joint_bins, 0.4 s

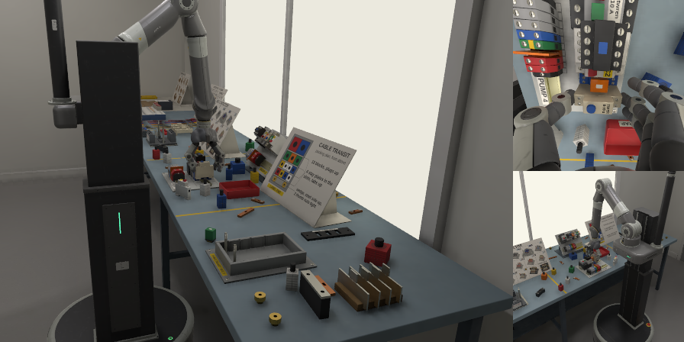R joints 85 44 -1 130 2 7 -2, 88 -380 76, 0 -1 -100, 1 -100 1, 72, tips 0 -50 176, 30 59 178, 0 46 178, -30 59 178. Torso joints 921. Base. Camera -1678 83 608, 89 -36 -29, -36 -93 3

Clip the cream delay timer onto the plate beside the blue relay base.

130 134 130 126 129 125 128 96 128 128 128 128 128 128 128 128 128 128 128 128 128 128 128 128
